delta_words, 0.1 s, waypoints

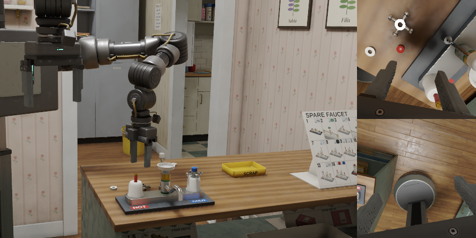R -263 153 969, 0 100 0, -65 0 -76, 110. L -110 426 1447, 0 100 -1, 69 -1 -72, 60. Base. Camera 550, 1 19 98, 100 -4 0

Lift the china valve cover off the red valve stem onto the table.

R left 1 down 1 L left 4 up 13 near 46 cw 8
